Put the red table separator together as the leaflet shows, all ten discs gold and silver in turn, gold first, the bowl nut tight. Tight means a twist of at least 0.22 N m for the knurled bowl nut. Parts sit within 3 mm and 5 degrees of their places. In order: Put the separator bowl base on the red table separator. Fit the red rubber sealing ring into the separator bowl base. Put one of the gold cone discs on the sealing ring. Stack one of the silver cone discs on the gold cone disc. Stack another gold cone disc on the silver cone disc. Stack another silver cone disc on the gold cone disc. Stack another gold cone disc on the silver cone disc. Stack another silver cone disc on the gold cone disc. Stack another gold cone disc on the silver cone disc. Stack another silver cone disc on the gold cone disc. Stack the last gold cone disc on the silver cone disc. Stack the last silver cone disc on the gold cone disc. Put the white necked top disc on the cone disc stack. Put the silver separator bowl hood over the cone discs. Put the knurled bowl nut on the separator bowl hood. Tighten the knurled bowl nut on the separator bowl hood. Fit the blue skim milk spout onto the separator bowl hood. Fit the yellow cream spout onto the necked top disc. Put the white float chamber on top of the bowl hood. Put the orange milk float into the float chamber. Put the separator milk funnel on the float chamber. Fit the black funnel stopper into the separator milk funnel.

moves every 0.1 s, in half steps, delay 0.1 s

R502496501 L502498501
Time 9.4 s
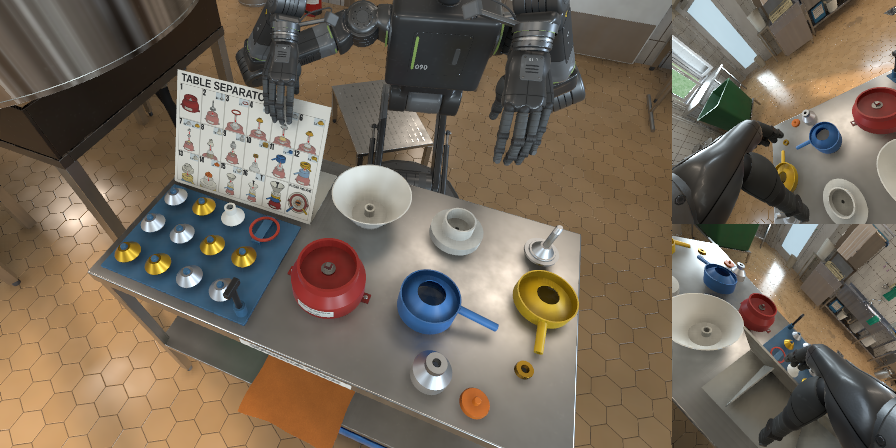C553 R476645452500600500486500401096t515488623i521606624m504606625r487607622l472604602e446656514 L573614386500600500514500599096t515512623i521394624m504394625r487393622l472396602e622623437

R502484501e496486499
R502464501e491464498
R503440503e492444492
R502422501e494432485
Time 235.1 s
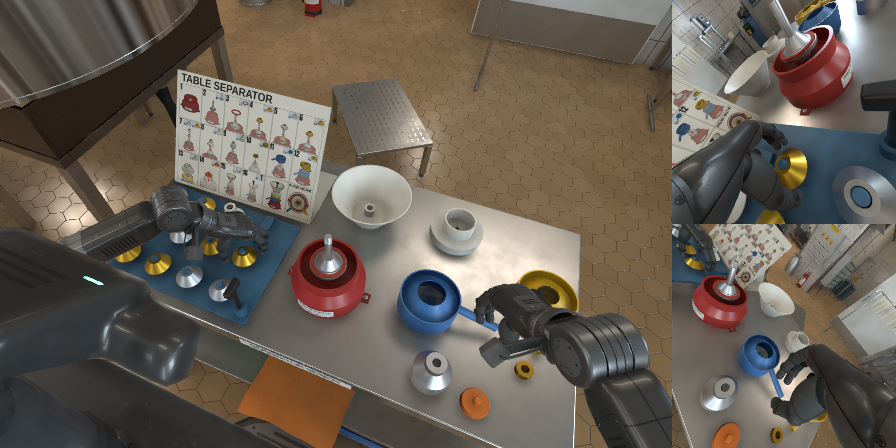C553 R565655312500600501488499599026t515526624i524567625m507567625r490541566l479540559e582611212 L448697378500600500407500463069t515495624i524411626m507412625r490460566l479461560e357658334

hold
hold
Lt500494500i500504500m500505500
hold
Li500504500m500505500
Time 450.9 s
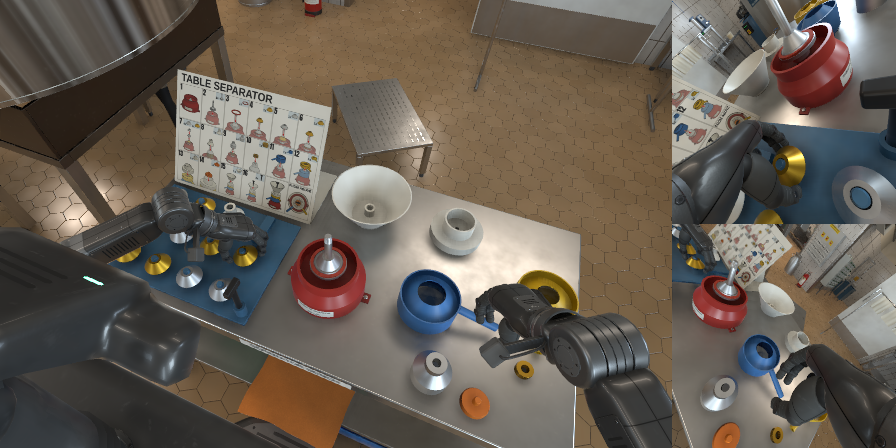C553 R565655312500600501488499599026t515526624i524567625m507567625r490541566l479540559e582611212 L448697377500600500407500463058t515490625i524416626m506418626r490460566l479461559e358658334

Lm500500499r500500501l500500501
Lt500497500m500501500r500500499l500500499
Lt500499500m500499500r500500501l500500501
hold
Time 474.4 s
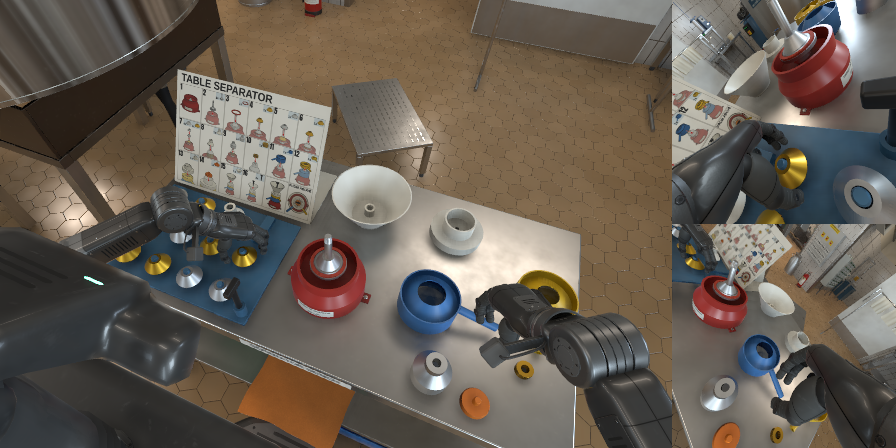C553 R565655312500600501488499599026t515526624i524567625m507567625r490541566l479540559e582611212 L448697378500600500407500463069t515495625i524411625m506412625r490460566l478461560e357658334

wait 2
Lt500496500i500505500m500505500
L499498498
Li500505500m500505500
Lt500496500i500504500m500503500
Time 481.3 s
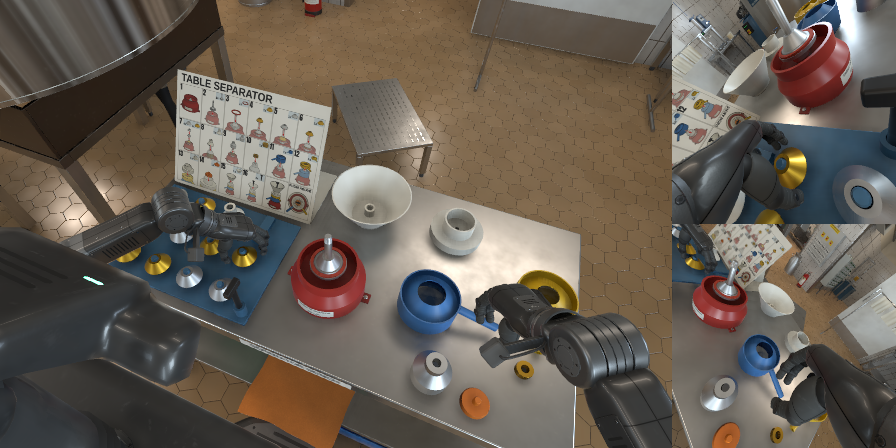C553 R565655312500600501488499599026t515526624i524567625m507567625r490541566l479540559e582611212 L448697378500600500407500463068t515495625i524412626m506412626r490460566l479461559e358658334

L498450501
L499458498
L500474500
L498490501
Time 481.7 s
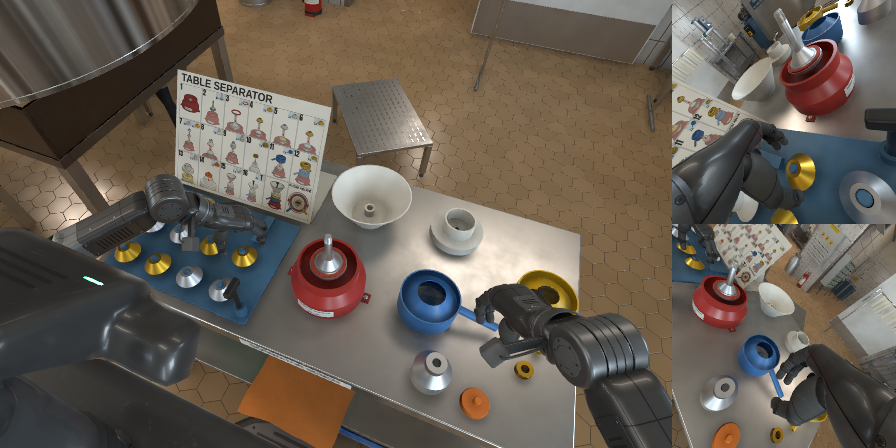C553 R565655312500600501488499599026t515526624i524567625m507567625r490541566l479540559e582611212 L448688378500600500407500463068t515495625i524412626m506412626r490460566l479461559e357655336

hold
hold
L500512500
L500526500
L500534500
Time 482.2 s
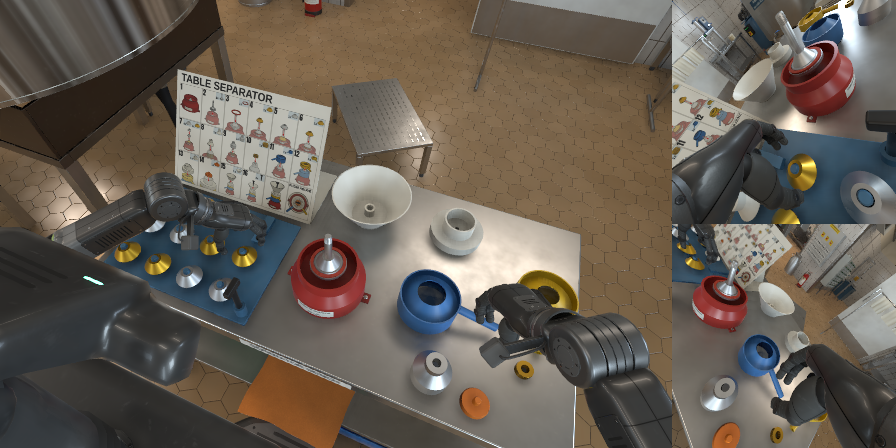C553 R565655312500600501488499599026t515526624i524567625m507567625r490541566l479540559e582611212 L448687378500600500407500463068t515495625i524412626m506412626r490460566l479461559e357655336

L498534501499500498500
L497532499
L499526498
L500514500
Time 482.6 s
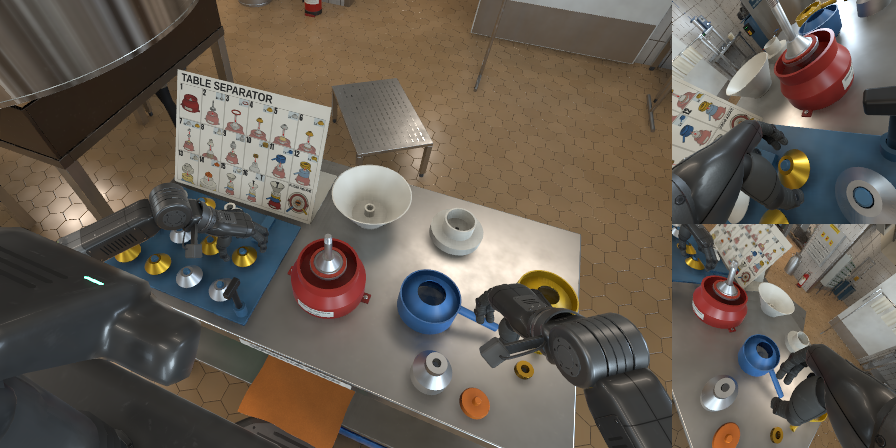C553 R565655312500600501488499599026t515526624i524567625m507567625r490541566l479540559e582611212 L448694378500600500407500463068t515495625i524412626m506412626r490460566l479461559e357658334

hold
hold
hold
Lt500496500i500504500m500505500
hold
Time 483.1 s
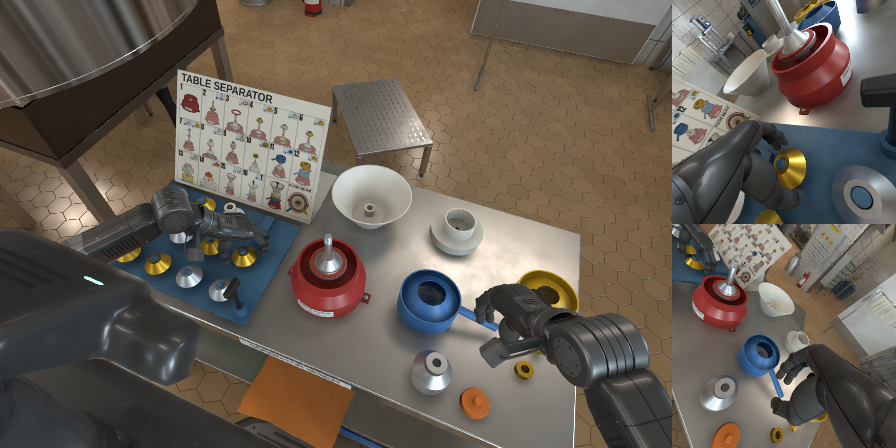C553 R565655312500600501488499599026t515526624i524567625m507567625r490541566l479540559e582611212 L448697378500600500407500463068t515495625i524412626m506412626r490460566l479461559e357658334

Li500504500m500505500
Lt500497500i500504500m500503500
Lt500497500
Lt500497500
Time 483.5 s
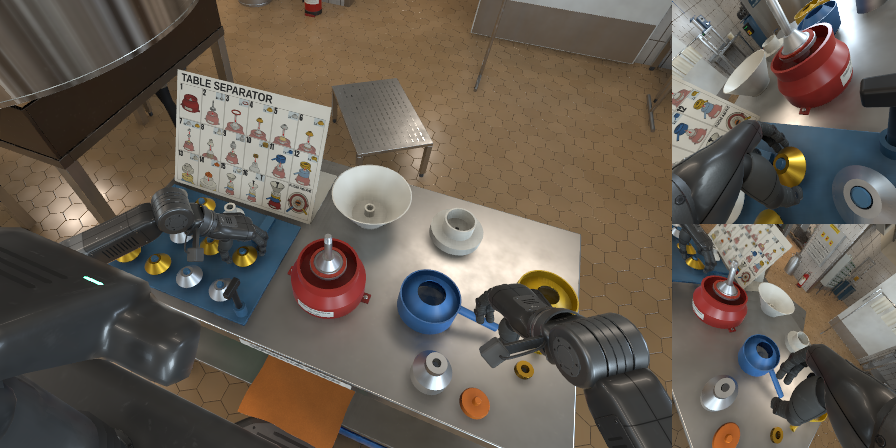C553 R565655312500600501488499599026t515526624i524567625m507567625r490541566l479540559e582611212 L448697378500600500407500463059t515491625i524417626m506417626r490460566l479461559e357658334

Lt500499500m500502500
Lt500498500i500501500r500500498l500500499
Lt500499500r499500500l499500500
Lt500499500m500499500l500500501
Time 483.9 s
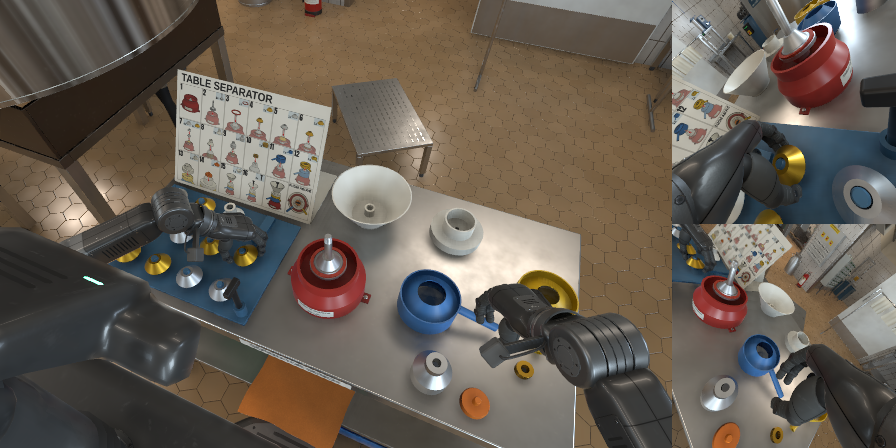C553 R565655312500600501488499599026t515526624i524567625m507567625r490541566l479540559e582611212 L448697378500600500407500463055t515489625i524419626m506420626r490460565l479461559e357658334

Lr500500501l500500501
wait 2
Lt500505500i500493500m500494500
Lt500507500i500492500m500493500
hold
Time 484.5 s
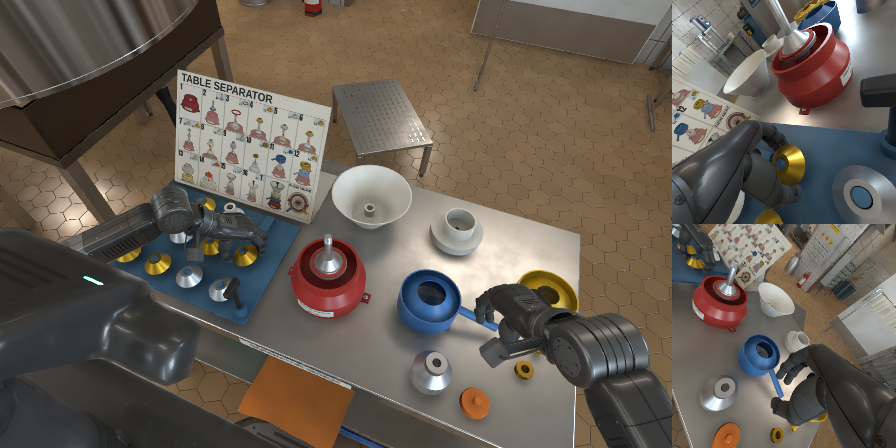C553 R565655312500600501488499599026t515526624i524567625m507567625r490541566l479540559e582611212 L448697378500600500407500463057t515489625i524417626m506417626r490460566l478461560e357658334

hold
hold
hold
L500478500
L500456500
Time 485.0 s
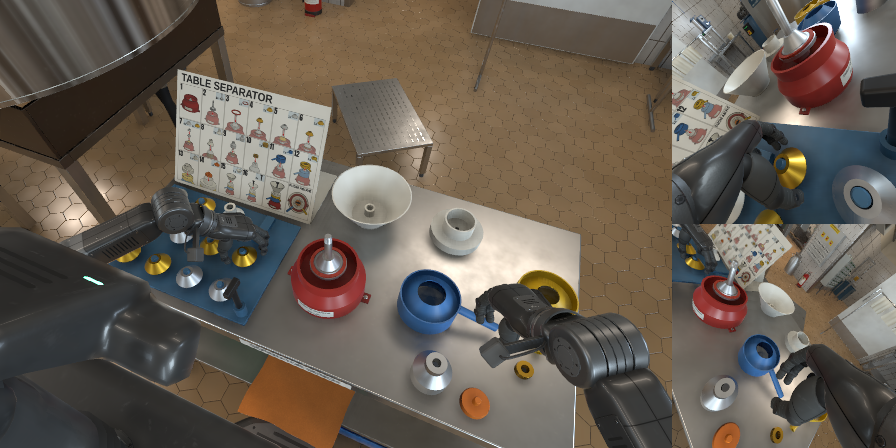C553 R565655312500600501488499599026t515526624i524567625m507567625r490541566l479540559e582611212 L448697378500600500407500463069t515495625i524411626m506412626r490460566l478461560e357658334

L498450501
L497458499
L498474501
hold
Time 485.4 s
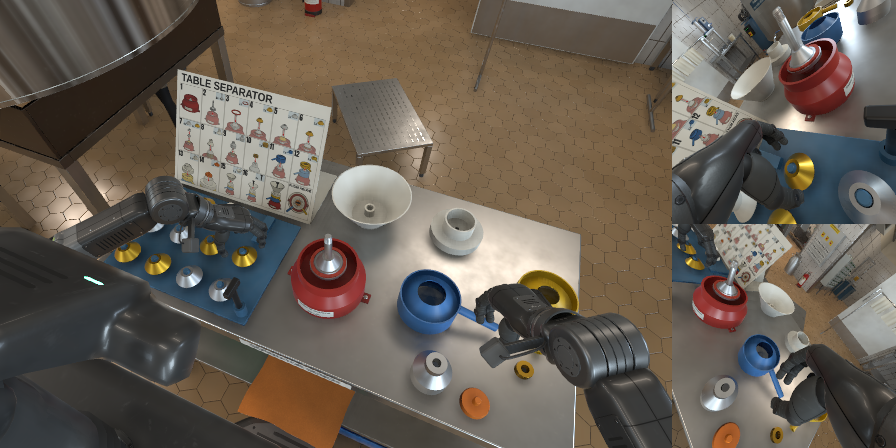C553 R565655312500600501488499599026t515526624i524567625m507567625r490541566l479540559e582611212 L448689377500600500407500463069t515495625i524411626m506412626r490460566l478461560e357655336

hold
hold
hold
L500512500
L500524500498498501500
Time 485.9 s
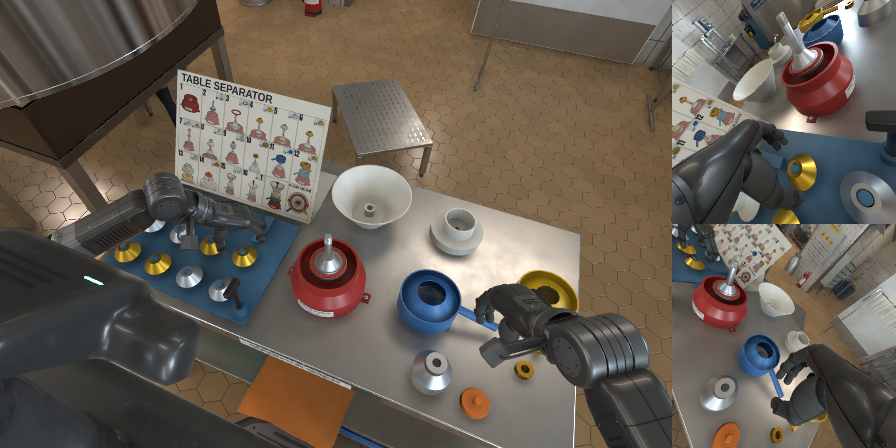C553 R565655312500600501488499599026t515526624i524567625m507567625r490541566l479540559e582611212 L448687378500600500407500463069t515495625i524411626m506412626r490460566l478461560e357655336

L499534498
L500534500
L500532500
L500524500
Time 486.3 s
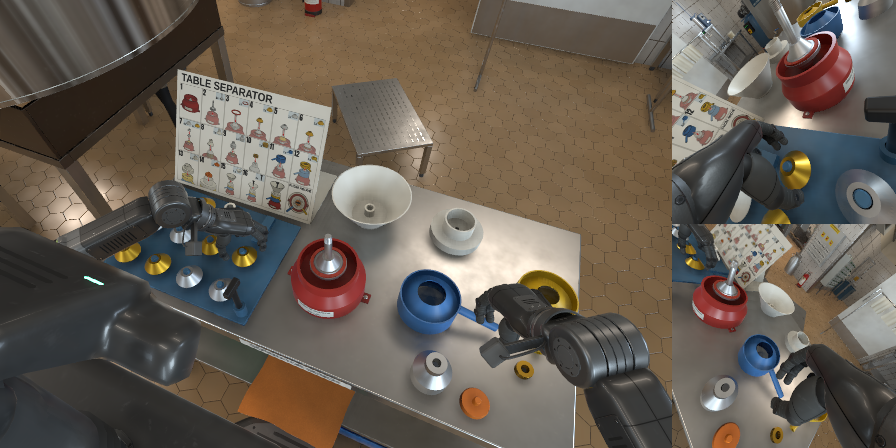C553 R565655312500600501488499599026t515526624i524567625m507567625r490541566l479540559e582611212 L448693377500600499407499462069t515495625i524411626m506412626r490460566l478461560e358657335

L497514499
hold
hold
hold
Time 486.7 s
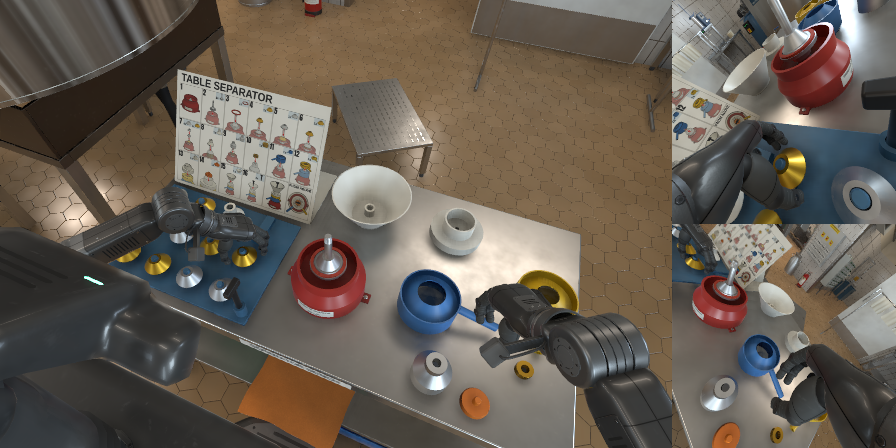C553 R565655312500600501488499599026t515526624i524567625m507567625r490541566l479540559e582611212 L448697377500600499407500462069t515495625i524411626m506412626r490460566l478461560e358658334

Lt500497500i500504500m500505500
L501498502
Lt500496500i500504500m500505500
Lt500497500i500504500m500503500
Lt500497500
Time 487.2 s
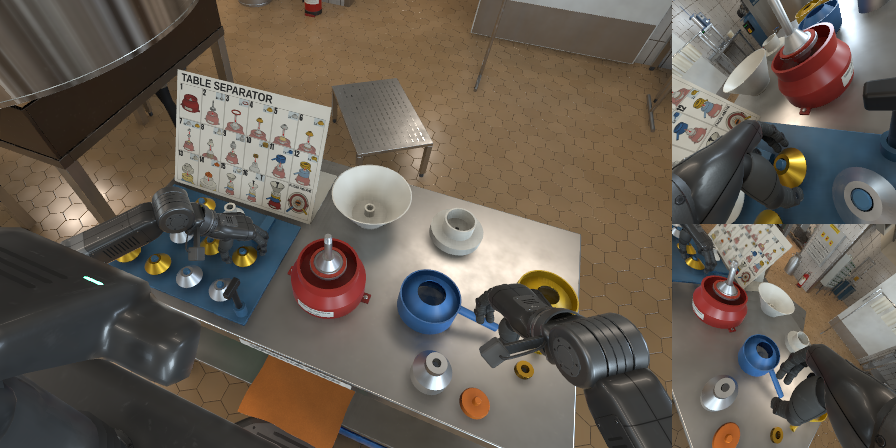C553 R565655312500600501488499599026t515526624i524567625m507567625r490541566l479540559e582611212 L448697378500600499407500462061t515492625i524416626m506417626r490460566l478461560e358658334

Lt500497500
Lt500501500
Lt500498500i500501500m500502500r500500499l501500499
Lt500499500m500500499r500501500l501500500
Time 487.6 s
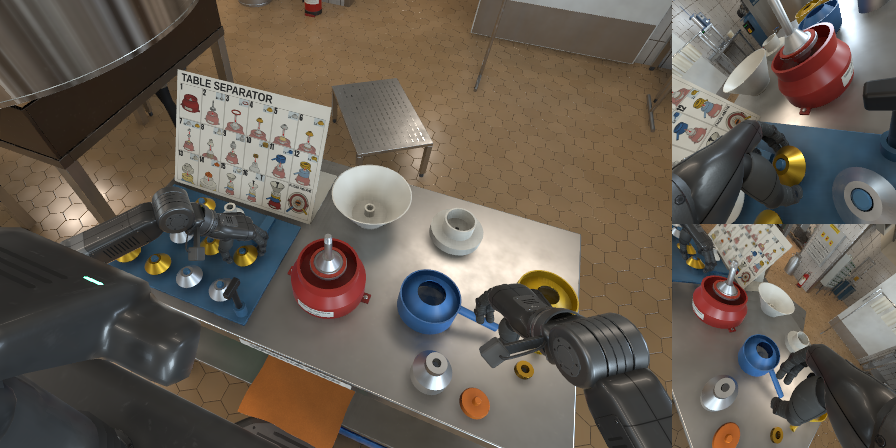C553 R565655312500600501488499599026t515526624i524567625m507567625r490541566l479540559e582611212 L448697378500600499407500462057t515490625i524418626m506418626r490460566l478461560e358658334

Lt500498500i500501500m500501500r500500499l500500499
Lt500498500i500501500m500501500r500500499l500500499
Lt500499500m500501500r500499500l500500501
Lt500499500i500499500m500499500r500500501l500500501
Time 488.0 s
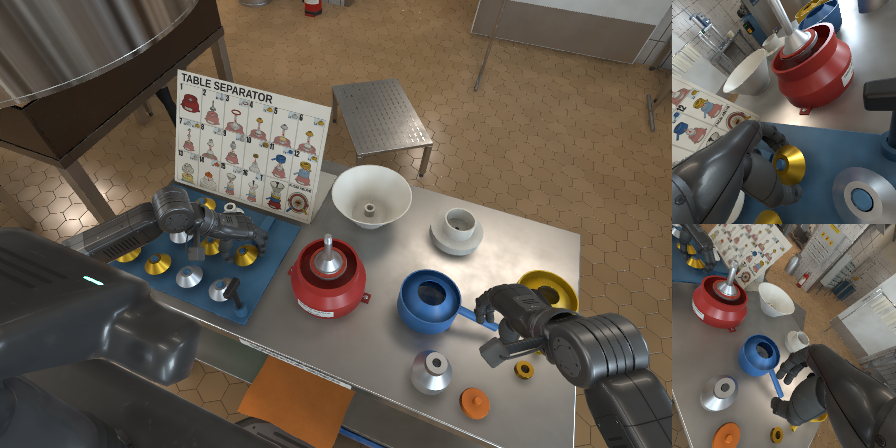C553 R565655312500600501488499599026t515526624i524567625m507567625r490541566l479540559e582611212 L448697378500600499407500462054t515489625i523419626m506420626r490460565l479461559e358658334

Li500499500
hold
Lt500505500i500494500m500494500
Lt500507500i500493500m500492500
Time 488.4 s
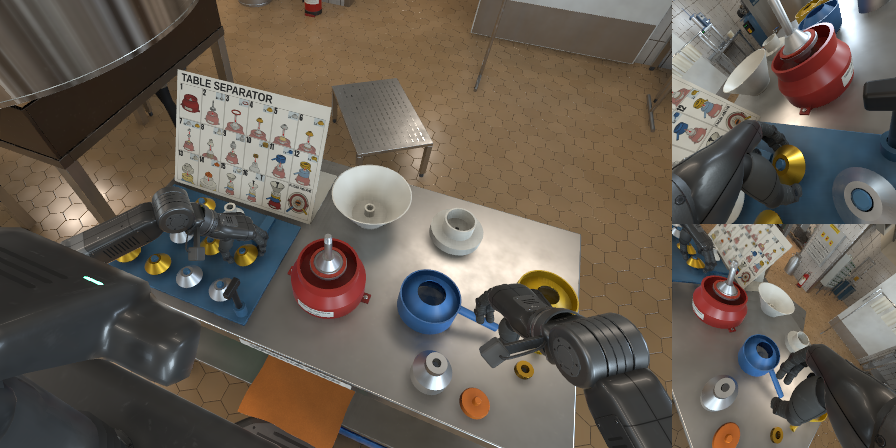C553 R565655312500600501488499599026t515526624i524567625m507567625r490541566l479540559e582611212 L448697378500600499407500462055t515488625i523419626m506419625r490460566l478461560e358658334

Li500494500
hold
hold
hold
L498478501
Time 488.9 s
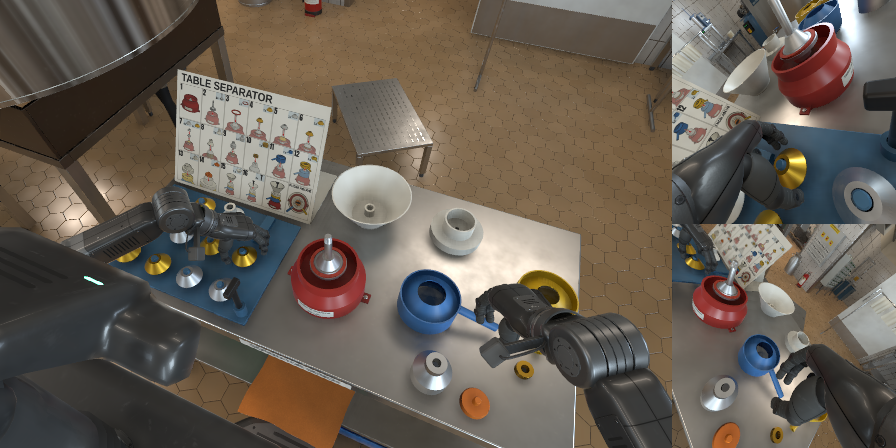C553 R565655312500600501488499599026t515526624i524567625m507567625r490541566l479540559e582611212 L448697378500600499407500462069t515495625i524411626m506411625r490460566l478461560e358658334

L498458501
L498450501
L499458498
L499474498
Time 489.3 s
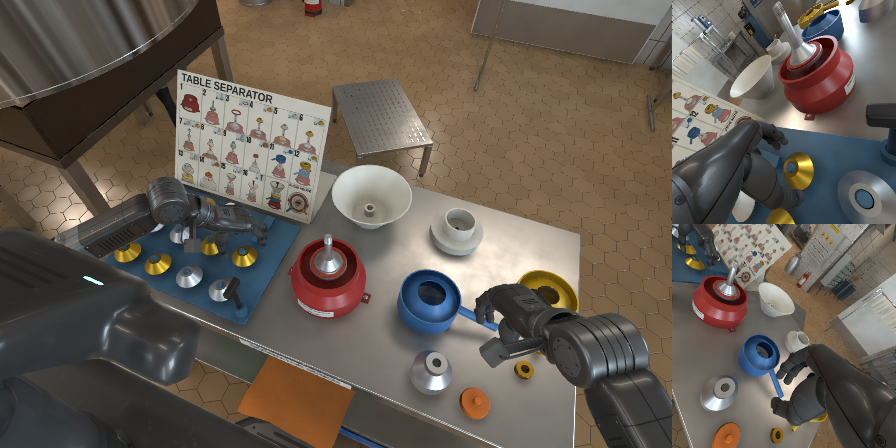C553 R565655312500600501488499599026t515526624i524567625m507567625r490541566l479540559e582611212 L448689378500600499407500462069t515495625i524411626m506411625r490460566l478461560e358656336

hold
L498498501
hold
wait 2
L500512500
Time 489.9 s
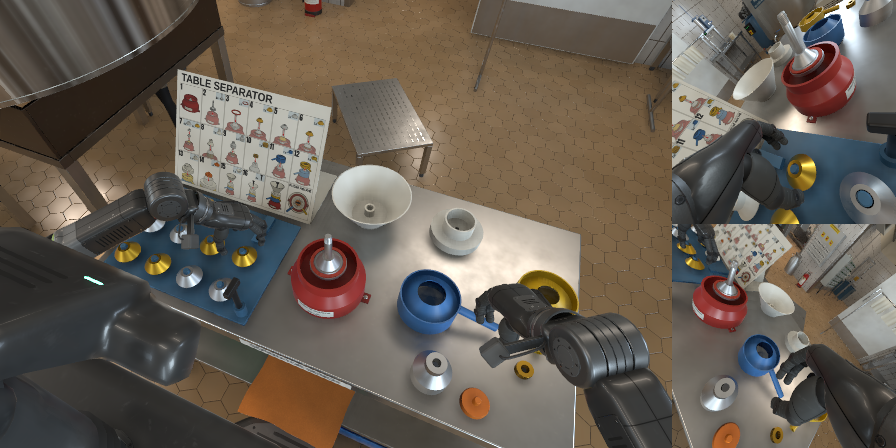C553 R565655312500600501488499599026t515526624i524567625m507567625r490541566l479540559e582611212 L448687378500600499407500462069t515495625i524411626m506411625r490460566l478461560e358655336

L500524500
L500534500502500499500
L498536501
L499532498
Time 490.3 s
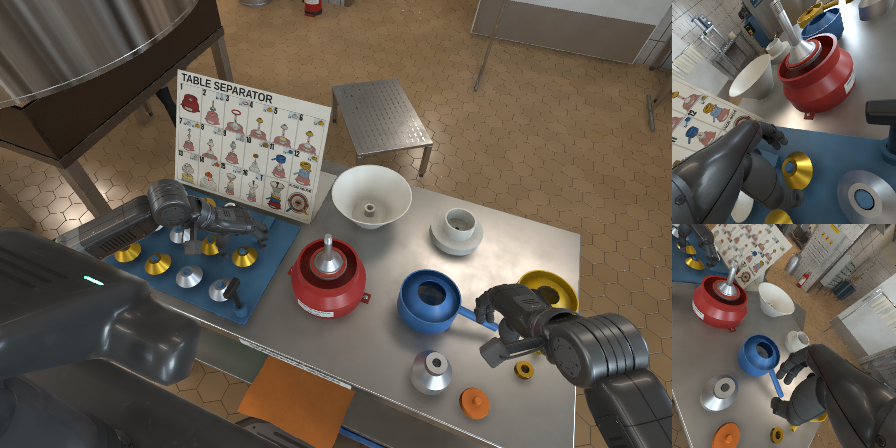C553 R565655312500600501488499599026t515526624i524567625m507567625r490541566l479540559e582611212 L448692378500600500407500462069t515495625i524411626m506411625r490460566l478461560e357657335

L500524500500502500500
L500514500
hold
hold
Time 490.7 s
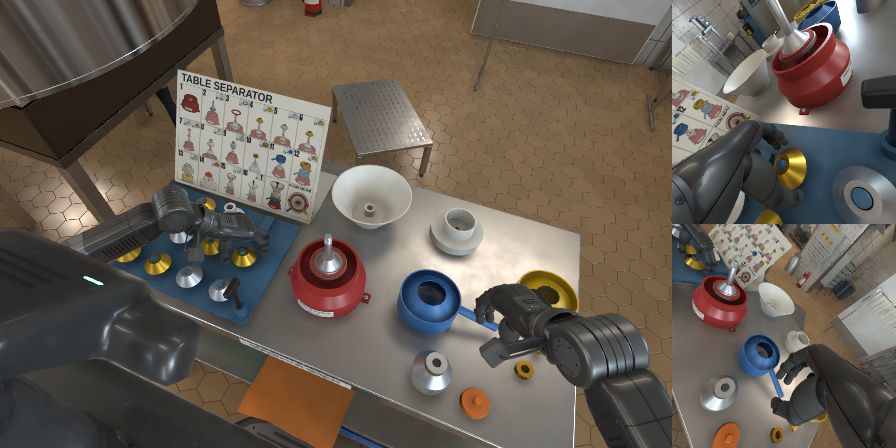C553 R565655312500600501488499599026t515526624i524567625m507567625r490541566l479540559e582611212 L448697378500600500407500463069t515495625i524411626m506411625r490460566l478461560e358658334

hold
L498498501t500496500i500504500m500505500
L496498502
Lm500505500
Lt500497500i500504500m500504500
Lt499497500
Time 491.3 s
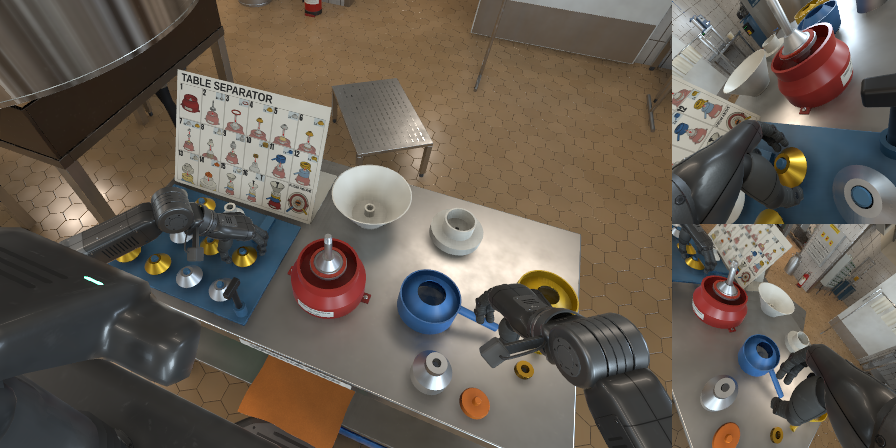C553 R565655312500600501488499599026t515526624i524567625m507567625r490541566l479540559e582611212 L448697378500600500407500463062t516492625i524415626m506416626r490460566l478461560e357658334

Lt499497500
Lt500499500m500501500
Lt500498500i500501500m500502500r500500498l501500498
Lt500503500i500496500m500495500r499500500l501500500
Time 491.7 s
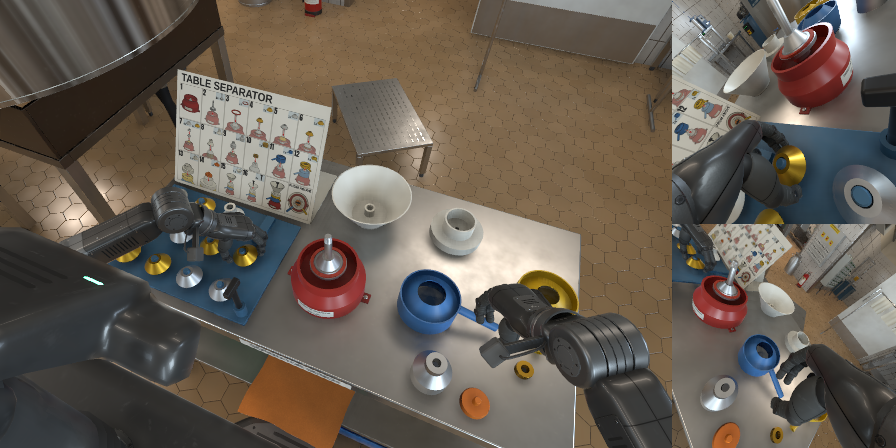C553 R565655312500600501488499599026t515526624i524567625m507567625r490541566l479540559e582611212 L448697378500600500407500463056t515489625i523418626m506419626r490460566l478461560e357658334

Lt500506500i500493500m500492500r500500501
Lr500500501l500500501
hold
hold
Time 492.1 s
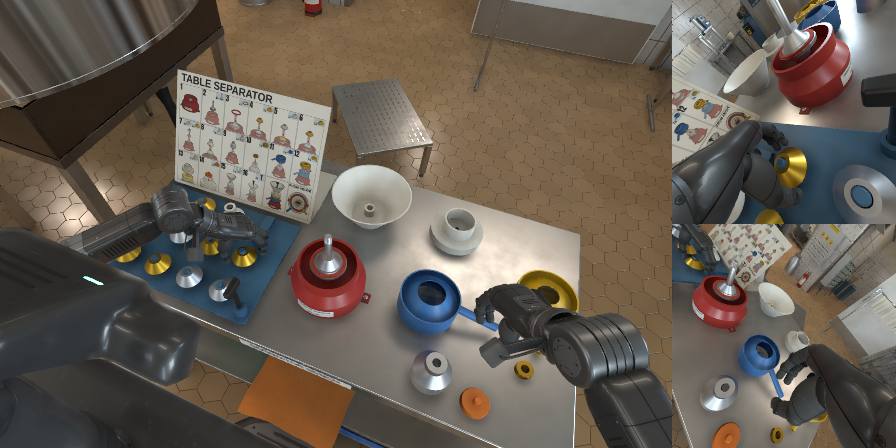C553 R565655312500600501488499599026t515526624i524567625m507567625r490541566l479540559e582611212 L448697378500600500407500463065t515493625i524413626m506413626r490460566l479461560e357658334

hold
Lt500498500i500501500m500503500
L499498498t500496500i500504500m500505500
Lm500505500
L500500500t500497500i500503500m500504500
L500500500t500497500i500504500
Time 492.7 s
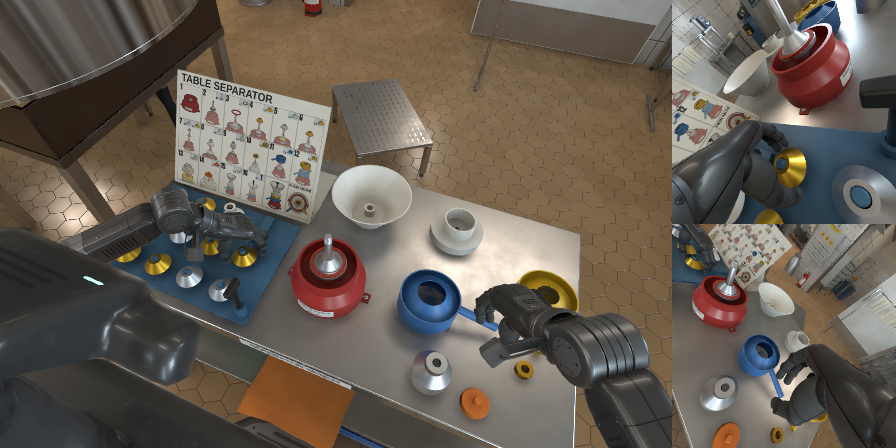C553 R565655312500600501488499599026t515526624i524567625m507567625r490541566l479540559e582611212 L448697377500600500407500463061t515492625i523415626m506416626r490460566l479461560e357658334

hold
Lt500497500
Li500500499m500502500r500500499l500500499
Lt500499500i500501500m500501500r500499500l501500500
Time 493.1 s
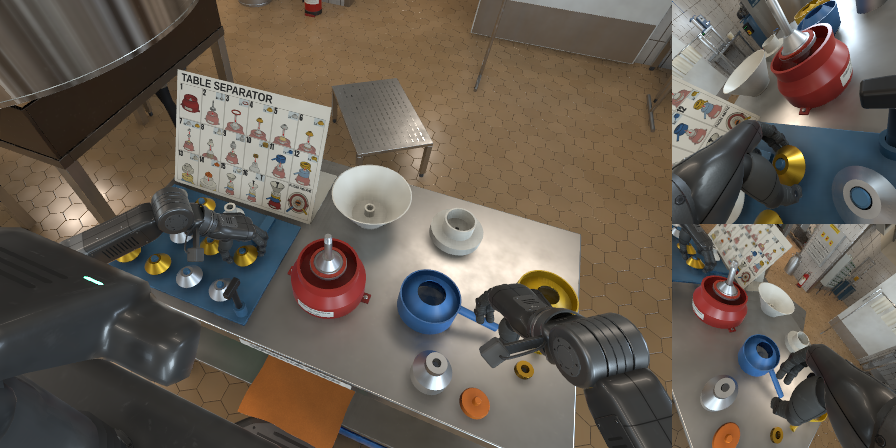C553 R565655312500600501488499599026t515526624i524567625m507567625r490541566l479540559e582611212 L448697377500600500407500463056t515489625i523418626m506418626r490460566l479461560e357658334

Lt500498500i500502500m500502500l500500499
Lt500499500i500501500m501500500r500500501l500500501
hold
Li500499500m500499500
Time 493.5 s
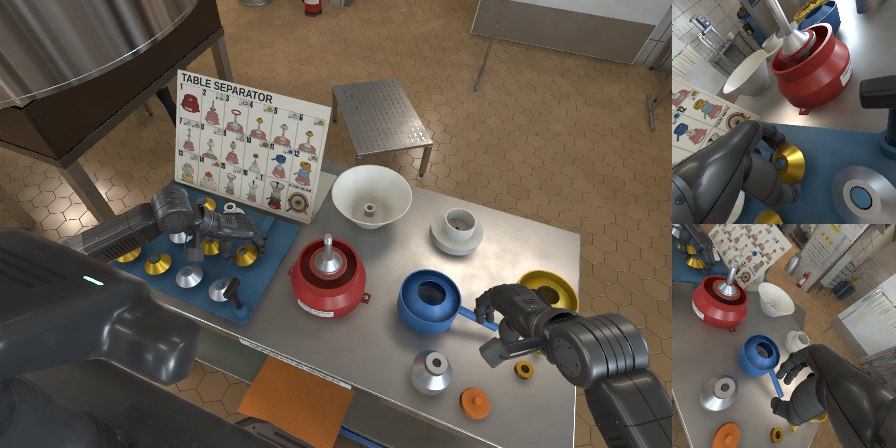C553 R565655312500600501488499599026t515526624i524567625m507567625r490541566l479540559e582611212 L448697377500600500407500463053t515488625i523420625m507419626r490460567l479461560e357658334

hold
Ll500500499
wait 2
Lt500506500i500494500m500494500
Lt500508500i500492500m500492500
hold
